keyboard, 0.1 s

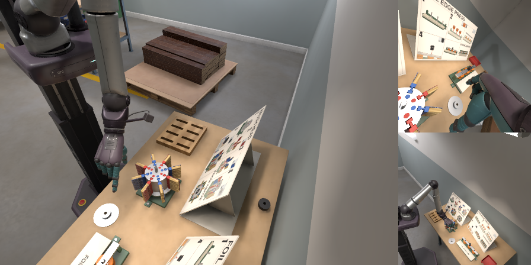R -235 603 406, -5 99 -11, -1 -11 -99, 71, tips 15 -12 123, 15 104 124, 6 44 74, -10 40 66, -21 39 60. Base. Camera 1625, 2 71 71, 100 -3 0

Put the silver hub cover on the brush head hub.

> a9 f1 s7 k1 e4 l4 x23 thumb 0 4 0 index 0 -4 0
